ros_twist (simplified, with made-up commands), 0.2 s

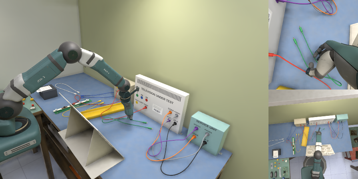R 677 -88 79, 45 48 -75, -35 -68 -64, 12, tips 18 28 106, 18 66 108, 6 43 74. Base. Camera 13 -795 720, 63 64 -43, 73 -68 5

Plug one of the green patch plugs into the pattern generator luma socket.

twist: {linear: {x: 0.015, y: -0.034, z: -0.007}, angular: {x: -0.18, y: -0.17, z: 0.66}}
gripper: {position: 0.012}
thumb: {thumb_x: 0.000, thumb_y: 0.000, thumb_z: 0.000}
index: {index_x: 0.000, index_y: 0.000, index_z: 0.000}
middle: {middle_x: 0.000, middle_y: 0.000, middle_z: 0.000}
cmd_vel: {linear: {x: 0.000, y: 0.000}, angular: {z: 0.00}}
